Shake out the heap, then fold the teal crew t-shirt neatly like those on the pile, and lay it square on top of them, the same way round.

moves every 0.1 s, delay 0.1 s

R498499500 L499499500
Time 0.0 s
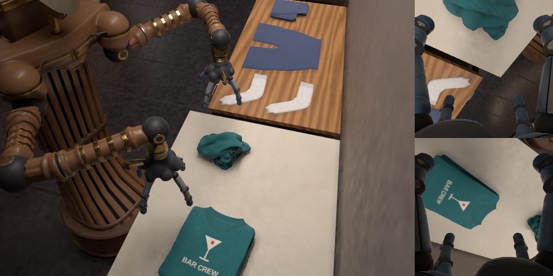C546 R462753432500600500555500583196t500390679i609500679m500609679r391500679e362699406 L514758570500600500445500416196t500610679i610500679m500390679r390500679e486700670

B502500505
B508501519
B515503536
B521504550
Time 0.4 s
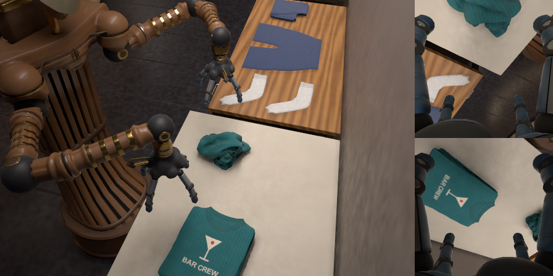C546 R469752436500600500552500586196t500390679i609500679m500609679r391500679e368699406 L515757575500600500449500414196t500610679i610500679m500390679r390500679e485700673

R503501502 B524505558
B525505561
B523504557
B519503547
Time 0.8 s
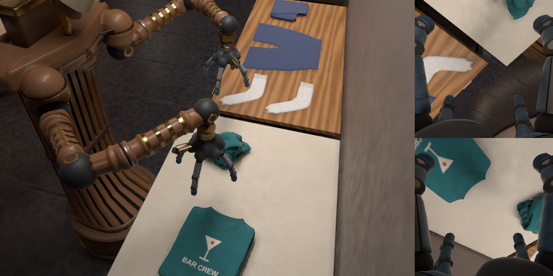C546 R503753457499600500535500594196t500390679i609500679m500609679r391500679e406699409 L523758602499600500465500406196t500610679i610500679m500390679r390500679e476700692

B512502532
B505501515
hold
L497498498
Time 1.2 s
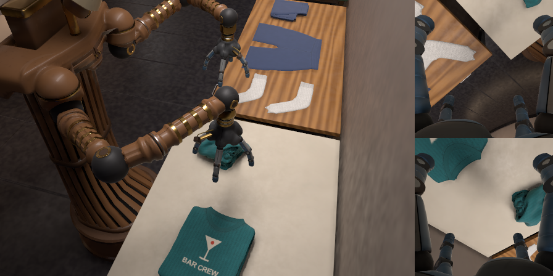C546 R515753469499600499528501596196t500390679i609500679m500609679r391500679e427699413 L524758615500600500472499404196t500610679i610500679m500390679r390500679e467700703

hold
hold
R498500498 L499500499500503500500
R494499496 L497500498500506500500
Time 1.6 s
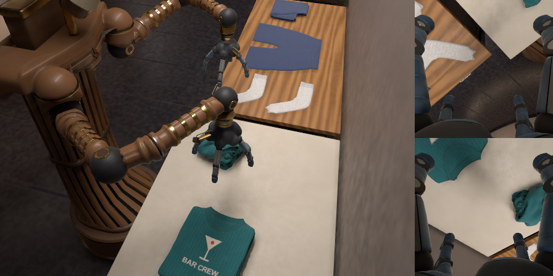C546 R515753468500600500528500596196t500390679i609500679m500609679r391500679e427699414 L523758615500600500472500404196t500610679i610500679m500390679r390500679e468700702

R491499493 L495499497500510500500
R489499490 L494500496500514500500
R487500489 L493501494500516500500
R486500489 L493501494500517500500
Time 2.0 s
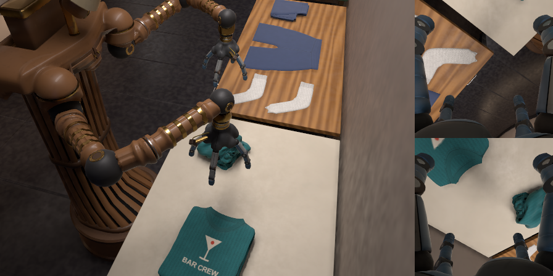C546 R511753465500600500528500596196t500390679i609500679m500609679r391500679e424699411 L522758613500600500455500411196t500610679i610500679m500390679r390500679e468702702

R487500488 L494501494500518500500
R487499489e489499494 L494501494500518500500e506504496
R487499489 L494501494500517500500e505502496
R486499489 L493501494500517500500
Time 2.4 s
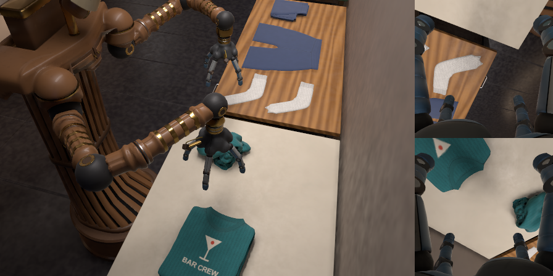C546 R506753460500600500528500596196t500390679i609500679m500609679r391500679e418700407 L519759611500600500432500427196t500610679i610500679m500390679r390500679e470705701

R486500489 L494502494500518500500
R487500489 L495502494500518500500
R487500488 L495501494500517500500
R487500489 L494501493500517500500e503493496
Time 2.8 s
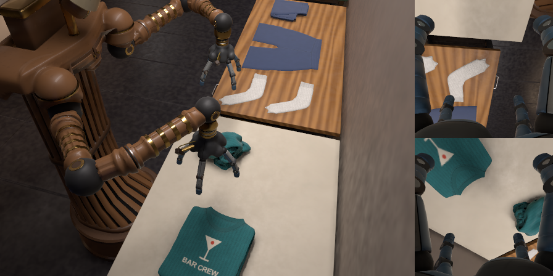C546 R500753455500600500528500596196t500390679i609500679m500609679r391500679e412700404 L517760608499600500414500449196t500610679i610500679m500390679r390500679e472708700

R486499489 L494502493500517500500e500483497
R486499489 L494502493500517500500e502491497
R487500489500501500500 L495501493500518500500
R487500489 L495502493500518500500
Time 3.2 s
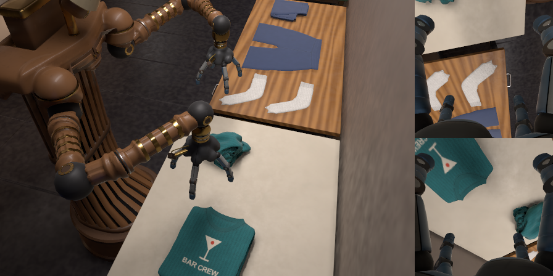C546 R494753450500600500528500596196t500390679i609500679m500609679r391500679e405701401 L515761605500600500403500474196t500610679i610500679m500390679r390500679e472704699

R487499489 L496502493500517500500
R487499489e488499496 L496502493500517500500
R487499489 L495502493499517500500
R486499490 L495502493499518500500
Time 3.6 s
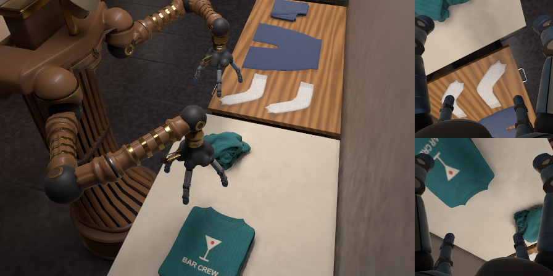C546 R489753445500600500529500596196t500390679i609500679m500609679r391500679e398702398 L514762602499600500400499502196t500610679i610500679m500390679r390500679e475707697

R486500490 L496502493500518500500e507504494
R487500489 L496503492501517500500
R487500489 L496503492500517499500
R487500489e487499497 L497502492500517500500
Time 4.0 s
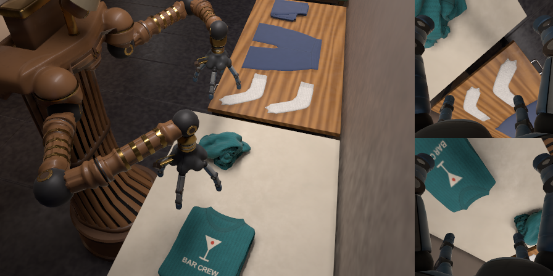C546 R483753440500600500529500596196t500390679i609500679m500609679r391500679e392702396 L512764598500600500404500529196t500610679i610500679m500390679r390500679e477709695

R487499490e485489499 L497502492500517500500
R486499490e483483500 L497503492500518500500
R486499490e484490499 L496503492500518500500
R487499489e487497498 L496503492500517500500e504494494
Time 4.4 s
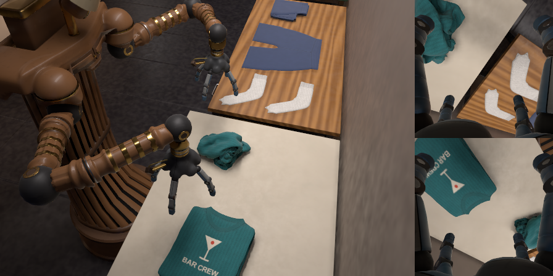C546 R478754435500600500529500596196t500390679i609500679m500609679r391500679e384698395 L511765594500600500416500555196t500610679i610500679m500390679r390500679e480712693

R487499489 L497503492500517500500e502483495
R487499490 L497502491500517500500e504489494
R487500490 L496503491499517500500
R487499490 L497503491499518500500
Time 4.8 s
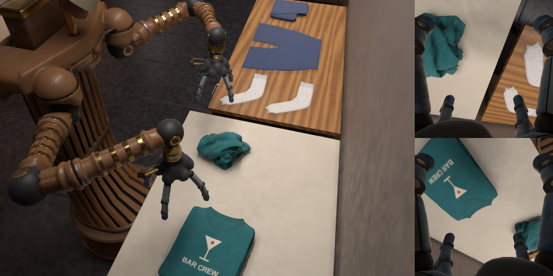C546 R472754430500600500529500596196t500390679i609500679m500609679r391500679e376698394 L510767590499600500434499575196t500610679i610500679m500390679r390500679e482708690

R487499490 L498503491500518500500
R487499490 L497503491500517499500
R486500489 L496504491500517499500
R486500490 L496504491500518500500e507503492
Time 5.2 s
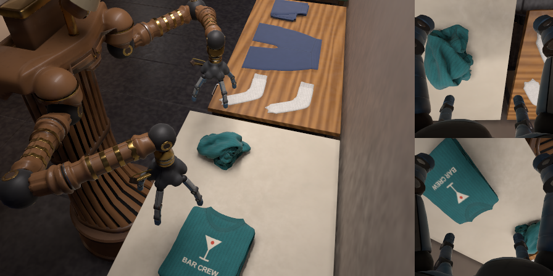C546 R467754425500600500529500596196t500390679i609500679m500609679r391500679e370700393 L509769586500600500458500591196t500610679i610500679m500390679r390500679e485712687

R487499490500501500500 L497504491500518500500e507504492
R487499490 L498503490500517500500e508506491
R487500490 L498504490500517500500
R487499490e488500500 L498504490500517500500
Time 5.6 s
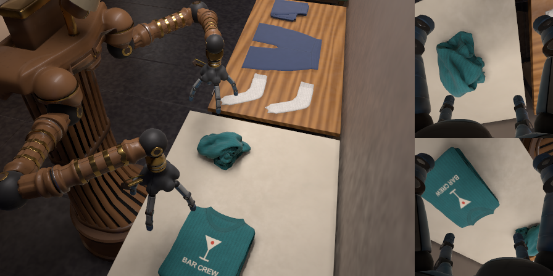C546 R461754420500600500529500596196t500390679i609500679m500609679r391500679e363701393 L508771581500600500485500599196t500610679i610500679m500390679r390500679e488714683

R487499490e489498501 L497504490499517500500
R487499490 L497504491499517500500
R488499491 L498504491500517500500
R489499492 L499503491500515499500
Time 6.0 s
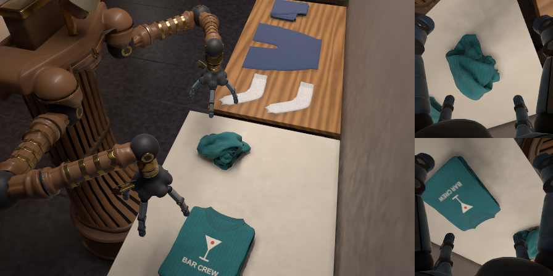C546 R456754415500600500529500596196t500390679i609500679m500609679r391500679e356701393 L508773576499600500512500599196t500610679i610500679m500390679r390500679e491717679

R491499494 L499502494500511499500
R494499497 L499501497500507500500
R497499500 L499501499
R499499501
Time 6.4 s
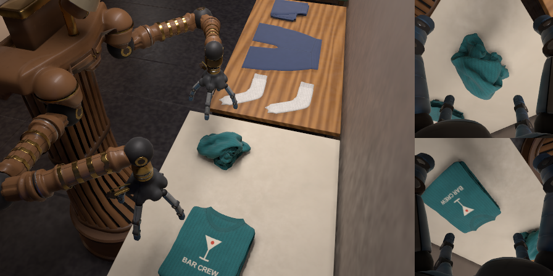C546 R453754412500600500529500596196t500390679i609500679m500609679r391500679e352702393 L507774573500600500527500596196t500610679i610500679m500390679r390500679e493718676

hold
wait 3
R499498502 L498499502
R499498503 L498499503
hold
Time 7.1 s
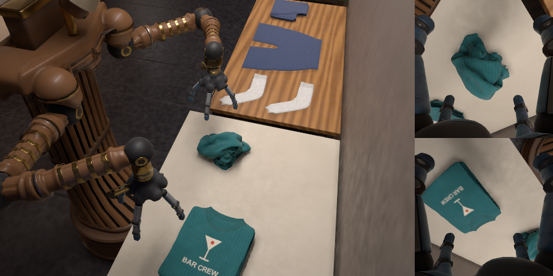C546 R453754412500600500529500596196t500390679i609500679m500609679r391500679e352702393 L507774573500600500527500596196t500610679i610500679m500390679r390500679e493719676

hold
L499499501
R499499501
L501500500t500494500i494500500m500506500r506500500
L503502499t500489500i489500500m500511500r511500500e502498496
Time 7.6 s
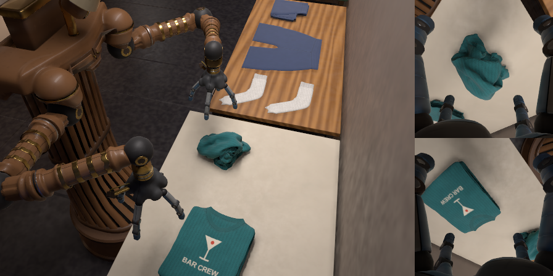C546 R453754413500600500529500596196t500390679i609500679m500609679r391500679e352702393 L507774574500600500527500596196t500610679i610500679m500390679r390500679e493718676

L506504498t500489500i488500500m500512500r512500500
L511506496t500491500i489500500m500511500r511500500
L514508494t500494500i489500500m500511500r511500500
L515509493t500495500i489500500m500511500r511500500
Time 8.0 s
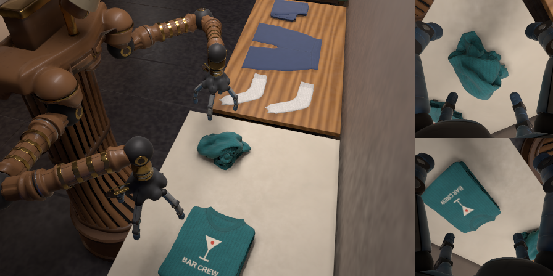C546 R453754413500600500529500596196t500390679i609500679m500609679r391500679e352702393 L511776572499600500527500596172t500596679i595500679m500405679r405500679e494719674

L515510493t500495500i489500500m500511500r511500500
L516510493t500493500i490500500m500510500r510500500
L516509493t500492500i496500500m500504500r504500500
L515510493t500491500i496500500m500504500r504500500e506504488
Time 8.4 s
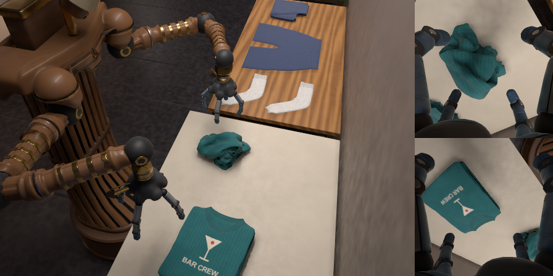C546 R453754413500600500529500596196t500390679i609500679m500609679r391500679e352702393 L519781568499600500527500596152t500589679i582500679m500418679r418500679e497722670

L515510493t500499500i499500500m500501500r501500500e505503490
L515508494t500497501i487500500m500513500r513500500e505504490
L512506495t500501500i499500500m500501500r501500500e504505491
L508504497t500498500i499500500m500501500r501500500e503502494
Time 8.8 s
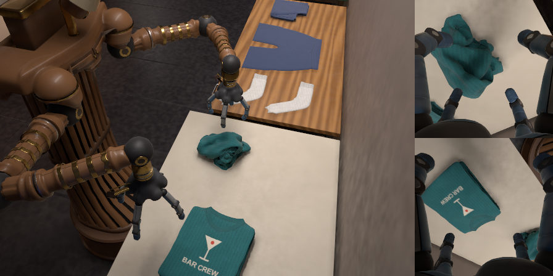C546 R453754413500600500529500596196t500390679i609500679m500609679r391500679e352702393 L526785565499600500527500596140t500584680i576500679m500424679r424500679e499723665

L504503499t500496499i505500500m500495500r495500500
hold
hold
hold
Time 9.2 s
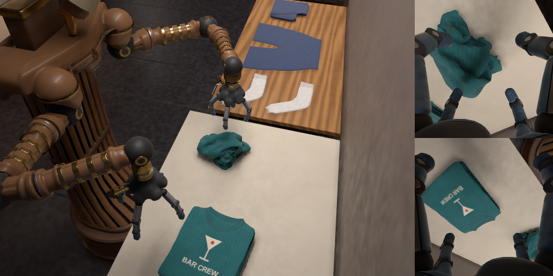C546 R453754413500600500529500596196t500390679i609500679m500609679r391500679e352702393 L528786564500600500527500596140t500580679i579500679m500421679r421500679e500724664

L500500498t500494500i495500500m500505500r505500500
L500502495t500489500i489500500m500511500r511500500
L501504491t500488500i489500500m500511500r511500500
L502505487t500489500i488500500m500512500r512500500
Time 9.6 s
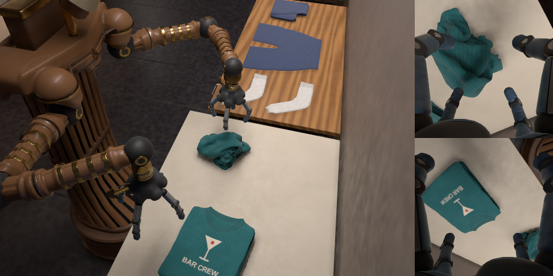C546 R453754413500600500529500596196t500390679i609500679m500609679r391500679e352702393 L528787562500600500527500596126t500572679i573500679m500427679r427500679e500724663

L502506485t500489500i488500500m500512500r512500500
L501508485t500489500i488500500m500512500r512500500
L502509486t500488500i488500500m500512500r512500500
L501509487t500488500i487500500m500513500r513500500
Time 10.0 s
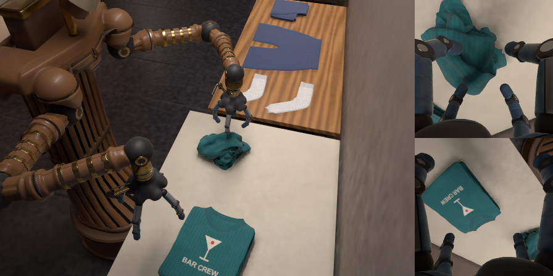C546 R453754413500600500529500596196t500390679i609500679m500609679r391500679e352702393 L529790555500600500527500596098t500558679i559500679m500441679r441500679e503726656

L501510489t500497500i495500499m500506499r505500499
L501511490t500489497i482500495m500518495r518500495
L501511492t500497500i496500500m500504500r504500500e503505489
L501511493t500492498i489500497m500511497r511500497e502504492
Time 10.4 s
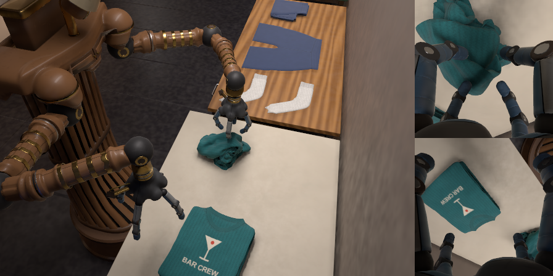C546 R453754413500600500529500596196t500390679i609500679m500609679r391500679e352702393 L530796549499600500527500596073t500547678i545500677m500455677r455500677e504729651

L500512495t500502501i504500502m500496502r496500502e502505492
L500513496
L500513496
L500513497t500501501m500497501
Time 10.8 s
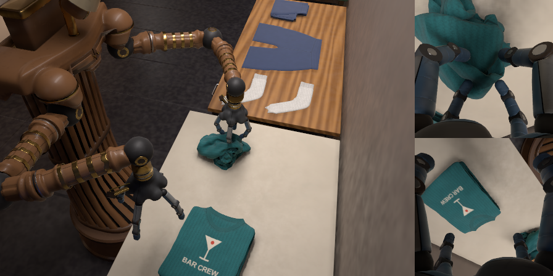C546 R453754413500600500529500596196t500390679i609500679m500609679r391500679e352702393 L530801546500600500527500596073t500547678i546500678m500455678r454500678e505731648

L500515498
L500516498
L499516498
L499515499
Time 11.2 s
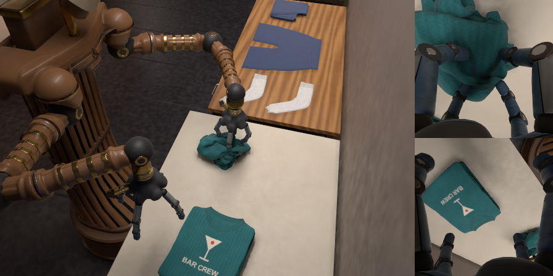C546 R453754413500600500529500596196t500390679i609500679m500609679r391500679e352702393 L531808545500600500527500596075t500547679i547500679m500453679r453500679e505735646

L499511501
L499507502
L499504502m500499500
hold
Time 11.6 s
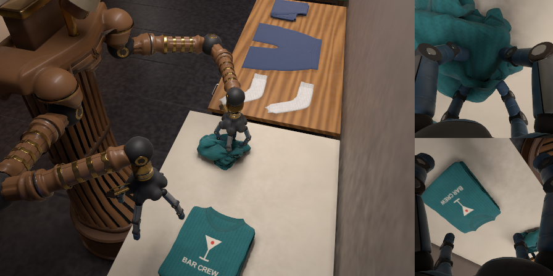C546 R453754413500600500529500596196t500390679i609500679m500609679r391500679e352702393 L531813544500600500527500596075t500547679i547500678m500453679r453500679e505739646

hold
L500499501i501500501m500498501
Lt500497500i498500500m500501500r502500500
Lt500495500i496500500m500504500r504500500
L499500501t500495500i495500500
Lt500495500i495500500m500504500r504500500
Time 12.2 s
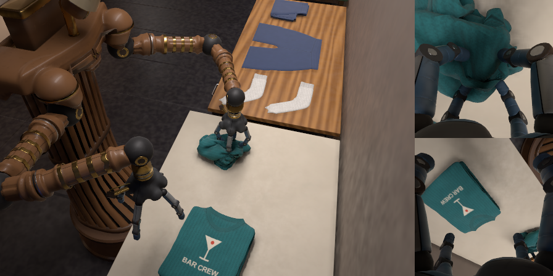C546 R453754413500600500529500596196t500390679i609500679m500609679r391500679e352702393 L531813544500600500527500596069t500544679i545500679m500455678r455500679e505739646

Lt500495500i495500500m500504500r504500500
Lt500495500i495500500m500504500r504500500
Lt500495500i495500500m500504500r504500500
Lt500495500i495500500m500504500r504500500
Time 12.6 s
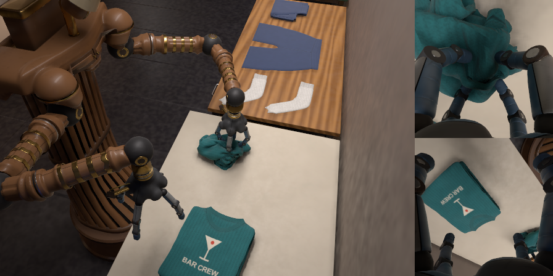C546 R453754413500600500529500596196t500390679i609500679m500609679r391500679e352702393 L531813544500600500527500596059t500538679i540500679m500459678r459500679e505739646

Lt500495500i494500500m500504500r505500500
Lt500495500i494500500m500504500r505500500
Lt500495500i494500499m501504500r505500500
Lt500495500i493500499m501504500r505500500
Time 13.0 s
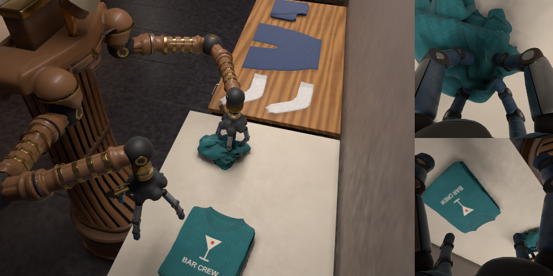C546 R453754413500600500529500596196t500390679i609500679m500609679r391500679e352702393 L531813544500600500527500596050t500532679i535500680m499463679r464500679e505739646

Lt500495500i494500499m500504500r505500500
Lt500494500i494500500m500505500r506500500
Lt500494500i495500500m500505500r506500500
Lt500494500i495500500m500505500r506500500
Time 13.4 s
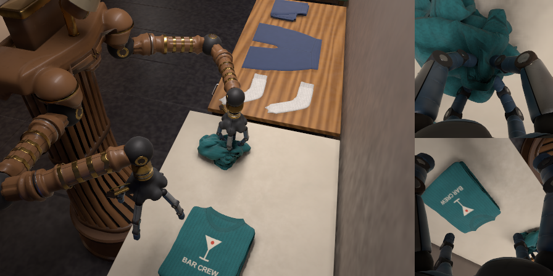C546 R453754413500600500529500596196t500390679i609500679m500609679r391500679e352702393 L531813544500600500527500596040t500526679i530500679m500467679r469500679e505739646

Lt500494499i494500499m500506499r507500499
Lt500493499i493500499m500506499r507500499
Lt500494499i493500499m500506499r507499499
Lt500494499i494500499r507499499
